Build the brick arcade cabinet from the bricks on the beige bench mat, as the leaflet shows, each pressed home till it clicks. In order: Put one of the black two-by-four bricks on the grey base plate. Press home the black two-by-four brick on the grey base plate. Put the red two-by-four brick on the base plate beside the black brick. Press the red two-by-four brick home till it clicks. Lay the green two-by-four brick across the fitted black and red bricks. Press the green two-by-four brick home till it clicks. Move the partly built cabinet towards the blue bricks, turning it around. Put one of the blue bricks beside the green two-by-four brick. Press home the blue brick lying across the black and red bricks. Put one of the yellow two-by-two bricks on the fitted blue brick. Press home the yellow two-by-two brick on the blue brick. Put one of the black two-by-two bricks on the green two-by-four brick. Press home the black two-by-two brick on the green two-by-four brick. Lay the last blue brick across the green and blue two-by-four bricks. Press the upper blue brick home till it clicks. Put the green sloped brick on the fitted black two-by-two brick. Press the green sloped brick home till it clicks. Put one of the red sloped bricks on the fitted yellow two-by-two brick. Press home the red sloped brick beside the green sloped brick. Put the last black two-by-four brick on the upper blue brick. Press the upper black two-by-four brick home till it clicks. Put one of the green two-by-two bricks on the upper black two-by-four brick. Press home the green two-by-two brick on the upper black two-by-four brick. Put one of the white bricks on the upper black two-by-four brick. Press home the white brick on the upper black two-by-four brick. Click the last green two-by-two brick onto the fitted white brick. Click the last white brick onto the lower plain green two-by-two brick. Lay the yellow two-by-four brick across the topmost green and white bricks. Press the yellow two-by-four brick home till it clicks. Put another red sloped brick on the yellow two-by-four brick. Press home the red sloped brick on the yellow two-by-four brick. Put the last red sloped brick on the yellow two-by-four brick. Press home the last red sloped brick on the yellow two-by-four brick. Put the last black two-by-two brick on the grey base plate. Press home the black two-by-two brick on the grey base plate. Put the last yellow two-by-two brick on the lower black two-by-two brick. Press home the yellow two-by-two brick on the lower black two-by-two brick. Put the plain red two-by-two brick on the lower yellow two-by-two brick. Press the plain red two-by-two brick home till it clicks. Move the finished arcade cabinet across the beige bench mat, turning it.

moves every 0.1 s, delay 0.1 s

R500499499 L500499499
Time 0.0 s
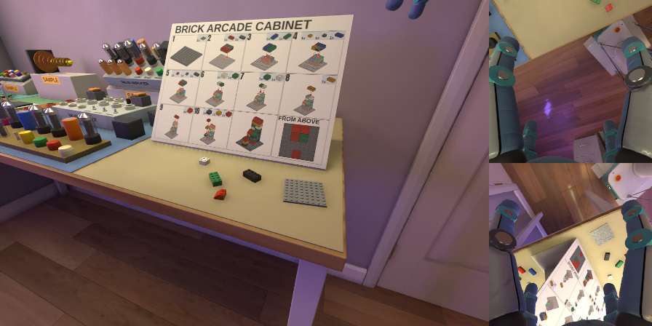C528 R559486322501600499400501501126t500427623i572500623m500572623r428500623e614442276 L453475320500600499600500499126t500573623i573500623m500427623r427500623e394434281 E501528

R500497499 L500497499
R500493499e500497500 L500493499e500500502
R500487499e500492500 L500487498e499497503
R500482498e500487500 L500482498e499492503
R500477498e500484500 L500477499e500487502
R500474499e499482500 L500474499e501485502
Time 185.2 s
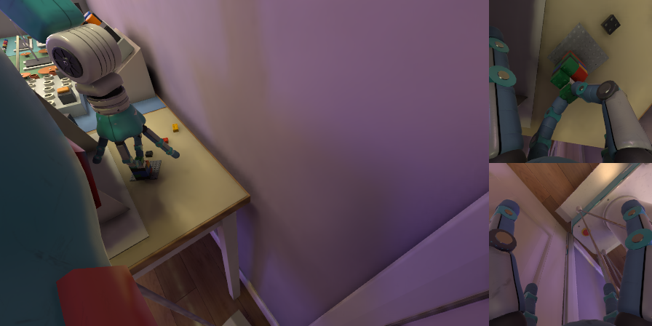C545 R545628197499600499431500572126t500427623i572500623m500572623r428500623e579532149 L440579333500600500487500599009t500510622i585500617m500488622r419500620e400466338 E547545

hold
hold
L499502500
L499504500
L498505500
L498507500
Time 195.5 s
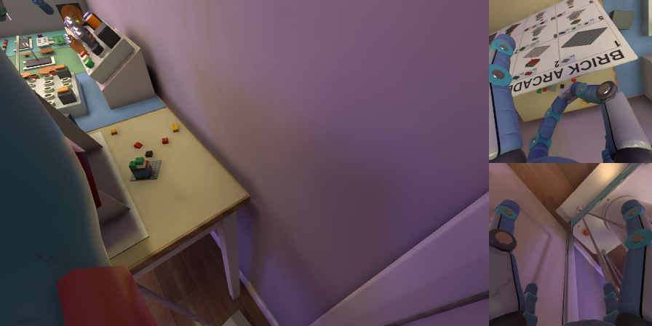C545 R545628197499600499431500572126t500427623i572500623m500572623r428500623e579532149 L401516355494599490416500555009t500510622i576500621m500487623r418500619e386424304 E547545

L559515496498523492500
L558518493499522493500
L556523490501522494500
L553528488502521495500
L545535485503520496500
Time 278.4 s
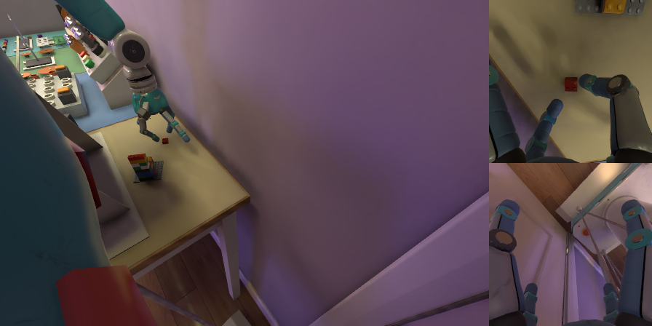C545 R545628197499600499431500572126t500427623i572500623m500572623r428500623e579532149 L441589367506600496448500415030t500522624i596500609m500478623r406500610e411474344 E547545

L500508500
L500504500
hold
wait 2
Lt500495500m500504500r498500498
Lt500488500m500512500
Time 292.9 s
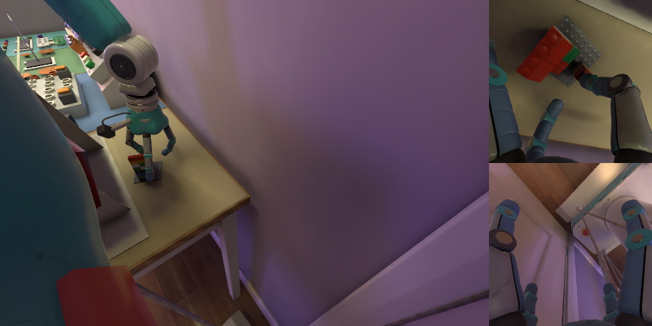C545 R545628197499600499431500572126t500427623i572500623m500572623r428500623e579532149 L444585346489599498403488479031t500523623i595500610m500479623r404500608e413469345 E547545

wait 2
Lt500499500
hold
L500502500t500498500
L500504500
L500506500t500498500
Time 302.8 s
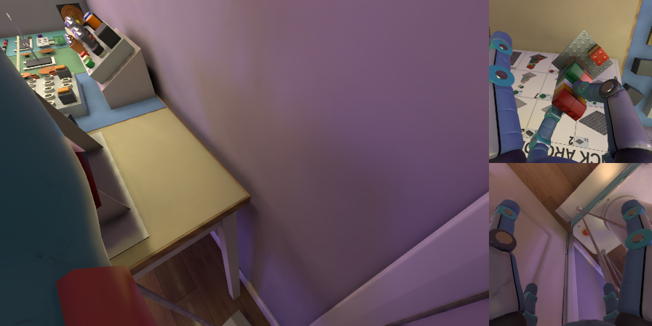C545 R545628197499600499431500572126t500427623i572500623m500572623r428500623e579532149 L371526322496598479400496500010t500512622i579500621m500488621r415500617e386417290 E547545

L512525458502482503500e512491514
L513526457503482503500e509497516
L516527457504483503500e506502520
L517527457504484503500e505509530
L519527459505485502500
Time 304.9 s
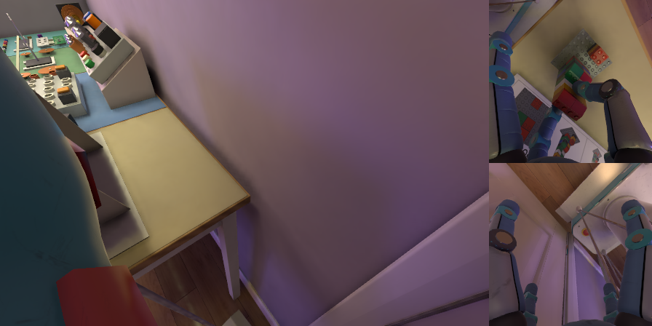C545 R545628197499600499431500572126t500427623i572500623m500572623r428500623e579532149 L393575265498600498428497431010t500512622i579500621m500488621r415500617e384478324 E547545

L500504500
L500505501
L500505500
L500504500
L500503500
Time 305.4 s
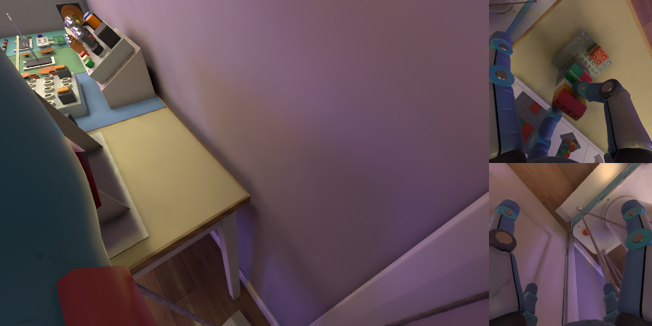C545 R545628197499600499431500572126t500427623i572500623m500572623r428500623e579532149 L393578265499600497428497431010t500512622i579500621m500488621r415500617e384480324 E547545

L500503500
L500502500
L500501500
L500501500
L500501500
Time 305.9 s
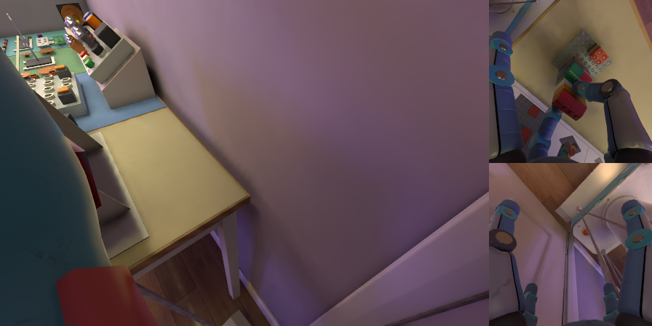C545 R545628197499600499431500572126t500427623i572500623m500572623r428500623e579532149 L393579266499600497428497431010t500512622i579500621m500488621r415500617e384481324 E547545

L500501500
L500499500
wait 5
Lt500490494i499500500m500516491
Lt500495497m500507496
Lt500501500i501500500m500499500
Lt500502500i501500500m500498500
Lt500503500m500497500
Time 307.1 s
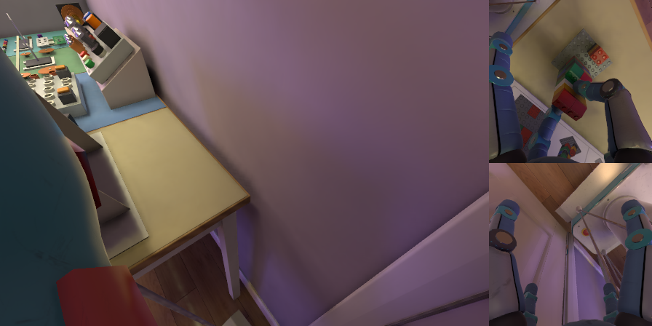C545 R545628197499600499431500572126t500427623i572500623m500572623r428500623e579532149 L393579266499600497428497431014t500514622i580500621m500487621r415500617e384482324 E547545

L500499500t500503500m500496500
Lt500508501i506500496m500491501r496500497
Lt500508501i511500492r494500496
Lt500507501i512500492m500493502r492500493
Li511500492m500496501r494500495
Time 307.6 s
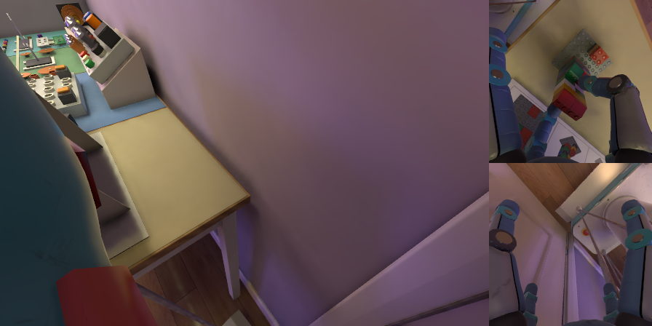C545 R545628197499600499431500572126t500427623i572500623m500572623r428500623e579532149 L393579266499600497428497431031t500523623i587500615m500478622r410500614e384482324 E547545

Li508500494
Lt500501500i505500496
Li503500497m500499500
hold
Li501500499
Lt500502500m500498500
L500495500
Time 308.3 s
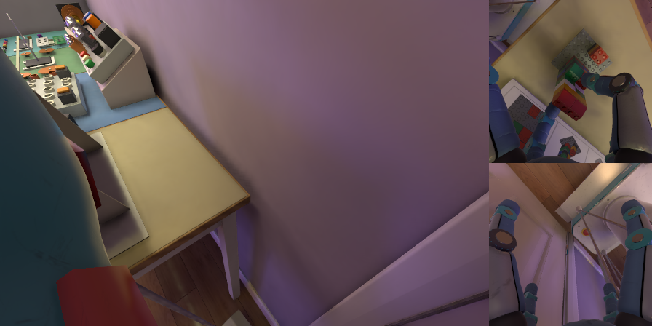C545 R545628197499600499431500572126t500427623i572500623m500572623r428500623e579532149 L393579266499600497428497431035t500524623i596500609m500476623r409500613e384482324 E547545

L500489500m500498500
L500482500t500503500m500497500
L499477500t500502500m500498500
L496473502t500505500m500495500
L492469507t500502500m500498500
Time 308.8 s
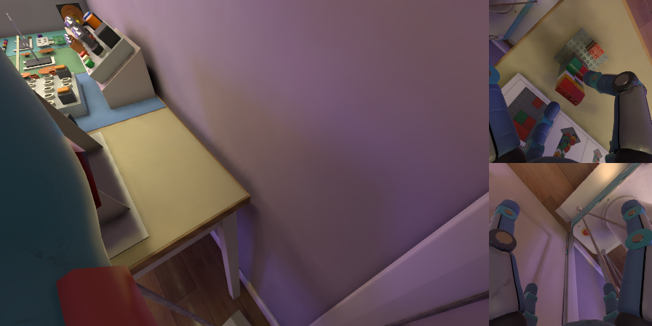C545 R545628197499600499431500572126t500427623i572500623m500572623r428500623e579532149 L392571266499600497428497431042t500528623i596500608m500472623r409500613e383472324 E547545

L485467512t500506500m500493500
L478467517t500502500m500498500
L475469520t500506500m500494500r497500497
L473471521
L474475520m500496500
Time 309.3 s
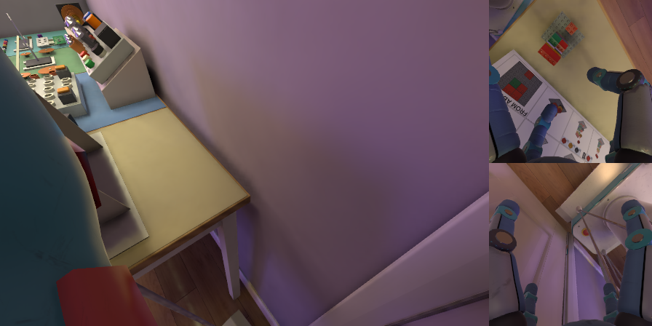C545 R545628197499600499431500572126t500427623i572500623m500572623r428500623e579532149 L382554274499600497428497431054t500534623i596500608m500466623r409500613e387443322 E547545

L478480517r496500497
L484487512
L490492507
L495496503r497500497
Lr497500497
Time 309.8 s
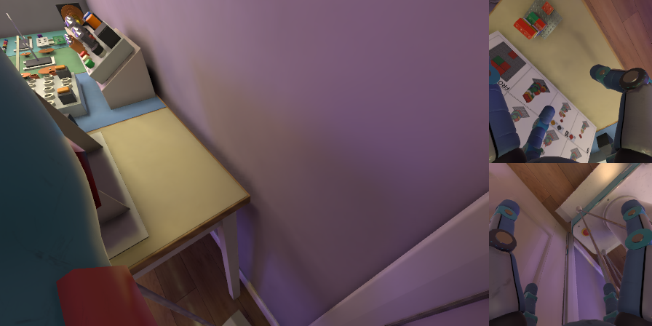C545 R545628197499600499431500572126t500427623i572500623m500572623r428500623e579532149 L373547281499600497428497431060t500537623i596500608m500464623r406500611e390434320 E547545

hold
Lr498500498
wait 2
L501499500r498500498
hold
L501499500r498500498
Lr496500496
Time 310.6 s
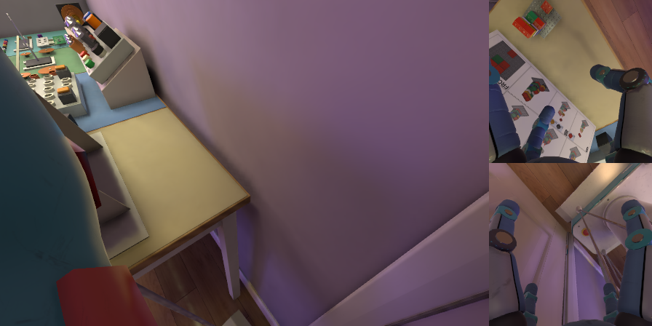C545 R545628197499600499431500572126t500427623i572500623m500572623r428500623e579532149 L373547281499600497428497431060t500537623i596500608m500463623r408500613e390434320 E547545

hold
hold
hold
hold
hold
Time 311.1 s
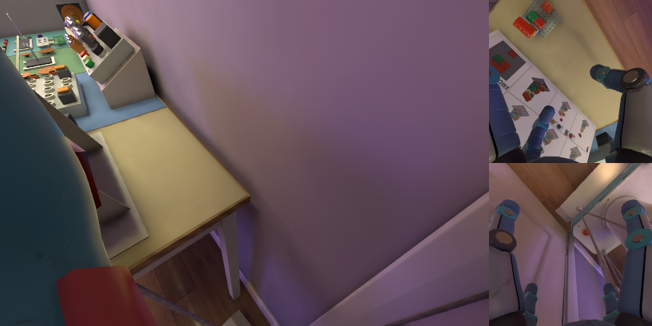C545 R545628197499600499431500572126t500427623i572500623m500572623r428500623e579532149 L373547281499600497428497431060t500537623i596500608m500463623r408500612e390434320 E547545

hold
hold
hold
hold
hold
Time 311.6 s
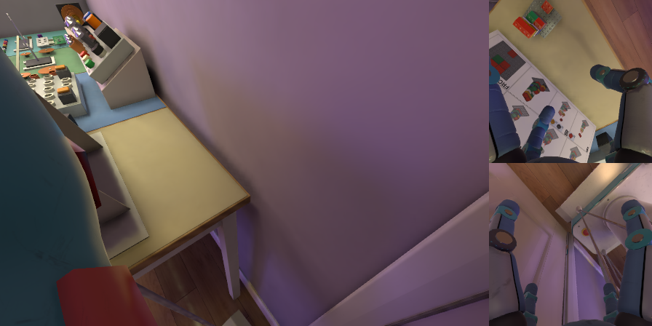C545 R545628197499600499431500572126t500427623i572500623m500572623r428500623e579532149 L373547281499600497428497431060t500537623i596500608m500463623r408500612e390434320 E547545

done
